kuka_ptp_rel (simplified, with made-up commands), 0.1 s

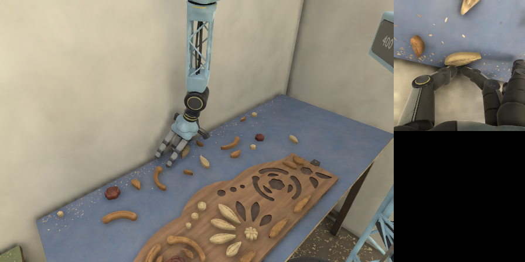R joints 30 80 -3 91 -32 -13 -66, 671 -353 24, 33 -11 -94, 36 93 2, 8, tips 0 -18 175, 30 119 162, 0 13 177, -30 119 162. Torso joints 851. Base. Camera 404 424 661, 19 -80 -56, -98 -21 -4

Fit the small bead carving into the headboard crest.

PTP_REL {A1 -0.05, A2 0.01, A3 -0.03, A4 0.03, A5 0.04, A6 -0.04, A7 0.00}
GRIP(7.1)
